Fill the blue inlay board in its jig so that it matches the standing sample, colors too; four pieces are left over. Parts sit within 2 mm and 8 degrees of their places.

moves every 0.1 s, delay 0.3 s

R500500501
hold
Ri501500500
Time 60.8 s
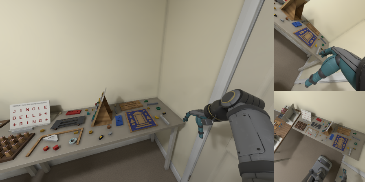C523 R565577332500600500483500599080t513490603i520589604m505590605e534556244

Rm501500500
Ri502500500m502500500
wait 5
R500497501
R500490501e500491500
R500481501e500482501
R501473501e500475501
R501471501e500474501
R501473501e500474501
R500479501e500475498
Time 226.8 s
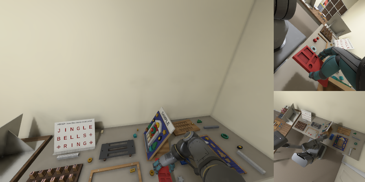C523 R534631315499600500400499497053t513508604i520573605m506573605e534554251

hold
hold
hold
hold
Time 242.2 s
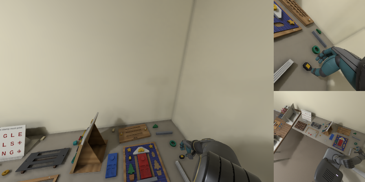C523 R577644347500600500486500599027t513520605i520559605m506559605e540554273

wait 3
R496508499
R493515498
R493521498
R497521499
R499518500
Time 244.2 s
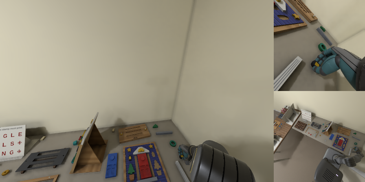C523 R574654347500600500486500599013t513527604i520553605m505553605e542555278

R499473501500499500500
R496463500500495500500
R491462500500490500500
R483469501501482499500
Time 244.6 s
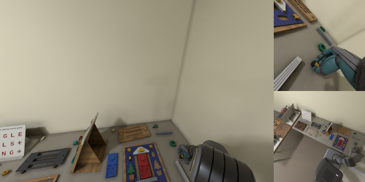C523 R574651347500600500486500599013t513527604i520552605m505553605e541554275

R474479502502475499500
R466490503503467499500
R461496503504461500500
R459499503504458501500
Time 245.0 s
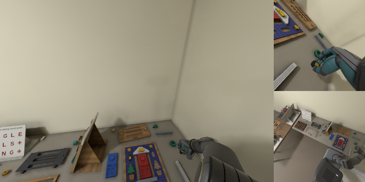C523 R570639347501600501472499596013t513527604i520552605m505553605e539553269

R458500503504458501500
R458500503504458501500
R458500503504458502500
R458500503504458503500
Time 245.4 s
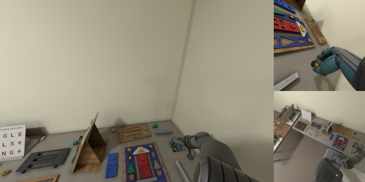C523 R557637348500600506432495573013t513527604i520552605m505553605e539553272

R459501503503459503500
R462500503503462503500
R467500503502466503500
R474500502502473503500
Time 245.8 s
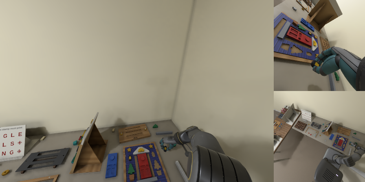C523 R542637349494599509405491531013t513527604i520552605m505553605e539555280

R480502502501480502500
R488509501501487501500
R492517501500492501500
R497523501
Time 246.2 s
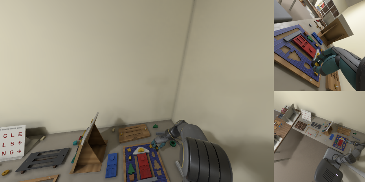C523 R532637350488599508401488495013t513527604i520552605m505553605e539557286

R499524501
R500520500
R500514500
hold
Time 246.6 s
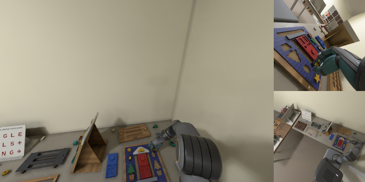C523 R528643350486599507402487482013t513527604i520552605m505553605e539559292

hold
hold
hold
hold
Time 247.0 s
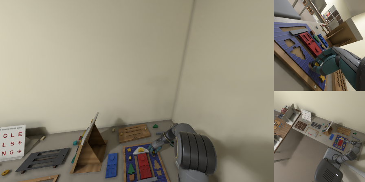C523 R528648350485599507402487483013t513527604i520552605m505553605e539560294

hold
R501500500
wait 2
R501502499501502500500
R501505499502503501500
R501506499
R500506500
R500504500498500500500
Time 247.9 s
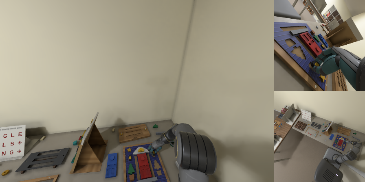C523 R528648349486599508402487483013t513527604i520552605m505553605e540560293

R500502500495500499500
R501500500493500498500
R501500501492500498500
R501500502493500499500
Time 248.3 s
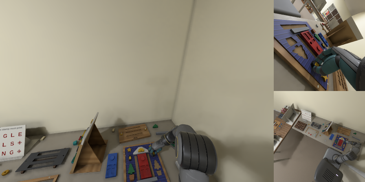C523 R528650349485598509402486485013t513527604i520552605m505553605e540560294

R502501502495500499500
R501501501498500496500
R500501501501500493500
R498501500502500492500
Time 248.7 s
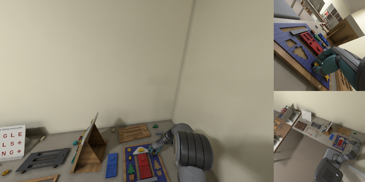C523 R528650349487599501402487486013t513527604i520552605m505553605e540561296

R498501500502500492500
hold
R499500501
hold
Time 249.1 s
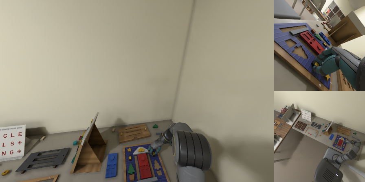C523 R528651350494600500401494486013t513527604i520553605m505553605e538561295

Ri498490497m500492497
hold
Rt502512497i498493498m500494498
Rt500504499i500498499m500498499
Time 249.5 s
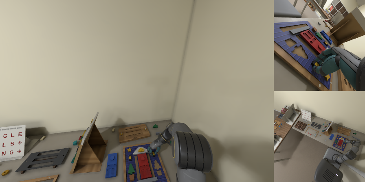C523 R528651350498600501401498486013t513527604i520552605m505553605e538560294

Rt500499500i500501500m500501500
Ri501501500m500502500
Rt500498500i500502500m500502500
Rt500498500i500502500m500502500
Rt500497500i500503500m500502500
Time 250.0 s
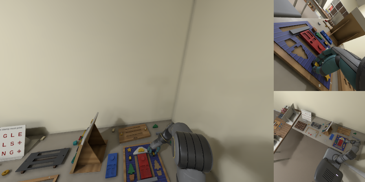C523 R528651350498600501401498486016t513526604i520554605m505555605e538560294

Ri500502500
Rt500497500
hold
hold
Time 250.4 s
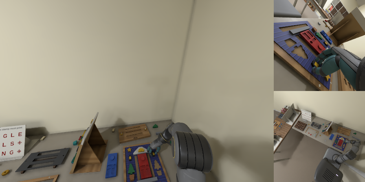C523 R528651350498600501401498486020t513524604i521556605m505557605e538560294

hold
R500498500
R500486500
R501473501t500497500i500502500m500503500
R502464507500503500500t500493500i500507500m500507500
R505464517500507500500
R508475532499514499500
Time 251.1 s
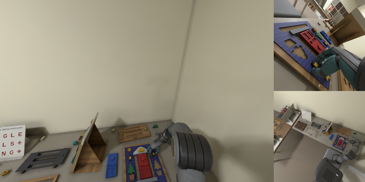C523 R528649350498600501401498486023t512522604i521557605m505557605e538559292

R512487545499520499500m500502500
R515497559499527499500
R517500568500531500500t500499500
R518501573501533500500
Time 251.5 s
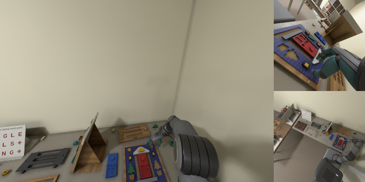C523 R529638355498600501400498493035t512516604i521564605m505564605e538559291

R519501574501534500500
R520501575501534499500t500499501
R519501572500533499500
R515502559501527499500
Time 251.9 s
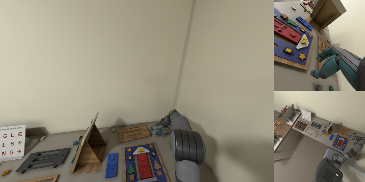C523 R535637379499600500405499532037t512515604i521564605m505564605e540567305

R511503544501521500500
R508504533501516500500
R507506529501514500500
R507512526501512499500
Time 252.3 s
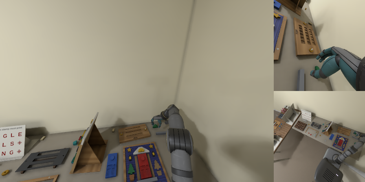C523 R541638400500600499421501561038t512514605i521564605m505564605e541576314

R506517523501510500500
R504515515501507500500
hold
R501502502
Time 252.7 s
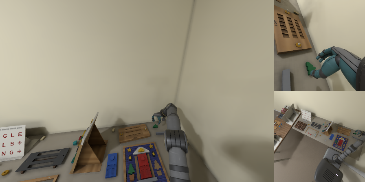C523 R544640412500600499434501575038t512514605i521564605m505564605e541586321

hold
hold
R497507498
R495515495500499500500
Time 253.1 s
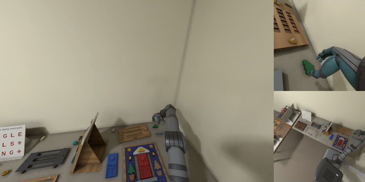C523 R545644415500600500438500578038t512514605i521564605m505564605e542588322

R495521495
R498521497
R500518499
R500514500t500504500i499497500m500497500
R500509500t500509500i499492500m500492500
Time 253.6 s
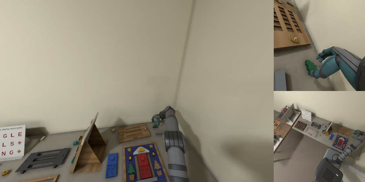C523 R543649414500600500437500578038t512514605i521564605m505564605e541587322

Rt501503499i500499500m500499500
Rt501509498i500496499m500496499
Rt500504500i500497500m500496500
Rt500503500
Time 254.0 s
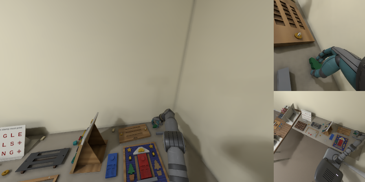C523 R543653414500600500437500578028t512519605i520560605m505560605e541589322

Rt500497500i500497500m500501500
Rt500504499i500499500m500498499
Rt501512497i499497499m500495498
Rt501518495i499495498m500492497
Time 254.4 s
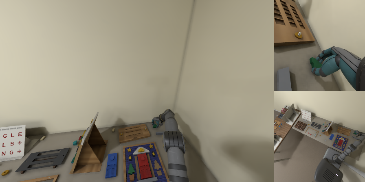C523 R543653414500600500437500578024t513521605i520558605m505558606e541589322

Rt501512497i499496499m500494498
Rt501512497i500495499m500493498
R500498500
R500486500i499494499e495497499
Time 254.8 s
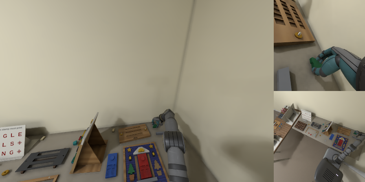C523 R543654414500600500437500578022t513523604i520557605m505558605e541589322

R500473499500501500500t501513497m499492498
R499463494500504500500
R498461489499508500500t501514496
R497464484499511500500i500494498m500492497
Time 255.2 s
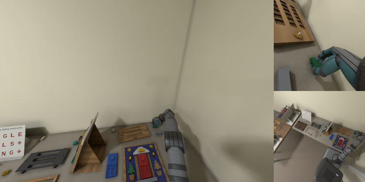C523 R543653414500600500437500578022t513523604i520557605m506558605e541588322

R497469481499513500500t501515495i500493498
R497474479499514500500t501516495i499492498m500491497
R497473477499516500500t501517495
R495464468499522501500
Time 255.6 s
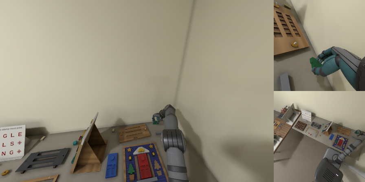C523 R542639410500600500445500583021t513523604i520557605m505558605e536577315

R493456457499530501500
R492462448499536501500
R492476445498538501500
R492490446498537501500
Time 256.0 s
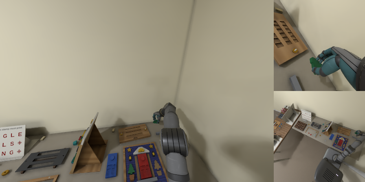C523 R541630403500600499460501592021t513524604i520557605m505558605e532569307

R492497448498536502500
R492500448498535502500
R492501449499536501500
R492500449499537501500
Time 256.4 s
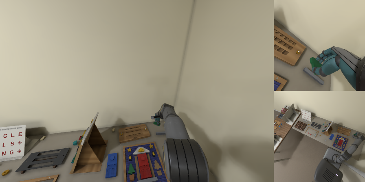C523 R538620382497600498508502600021t513524604i520557605m505558605e530554278

R492499448500538500500
R493498447500539500500
R493499446500539500500
R494511449500537501500
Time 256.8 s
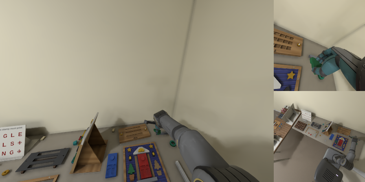C523 R535620364493600499549504587021t513524604i520557605m505558605e543553264

R494528453500533501500t500516495
R495540462499527500500
R496544471499521500500
R498540481499514500500
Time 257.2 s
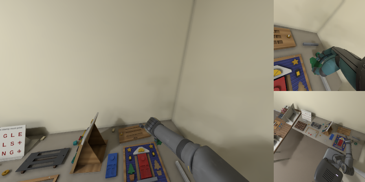C523 R532621348492600503579504562021t513524604i520557605m505558605e546554258

R499536488500509500500
R499531494
R499528498
R500522500
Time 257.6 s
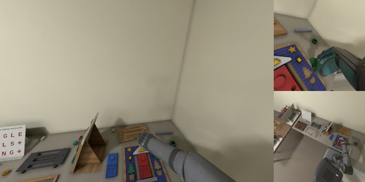C523 R531635336493600505593505538021t513524604i520557605m505558605e544554259

R501516500
R501509500
hold
hold
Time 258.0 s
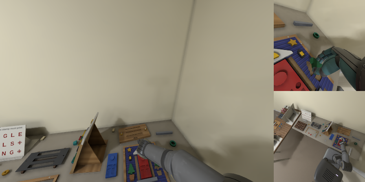C523 R530645335494600505594504534021t513524604i520557605m505558605e539553263

hold
R499502501499499500500
R499504501499498500500
R499506501
R500506501499499500500
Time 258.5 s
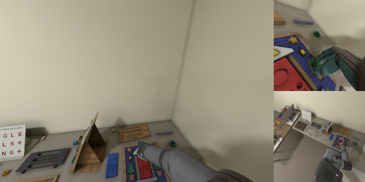C523 R531648334493600505594504534021t513524604i520557605m505558605e538553265

R502504500
R503502499499500499500
R502501499499500497500
R500502500497500495500
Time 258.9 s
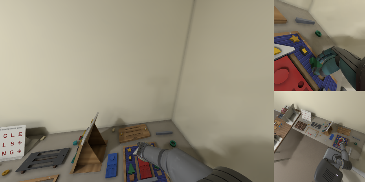C523 R530650335494600504593505536021t513524604i520557605m505558605e537553266

R499503501496500493500
R498503502496500494500
R499502502498500496500
hold
